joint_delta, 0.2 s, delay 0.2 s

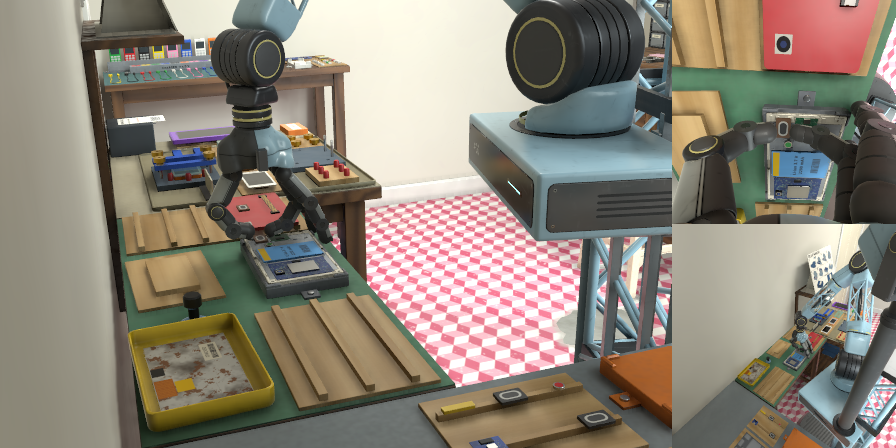R joints 61 43 54 134 -66 37 -149, 505 -115 31, 0 0 -100, -97 -24 0, 15, tips 0 -21 158, 30 96 176, 0 17 161, -30 98 174. Torso joints 476. Base. Camera 428 1025 442, -4 -94 -33, -100 5 -4

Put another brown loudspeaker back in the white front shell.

R568492547475552539412506t500498500i500519489m500504500r500517490 B500500500
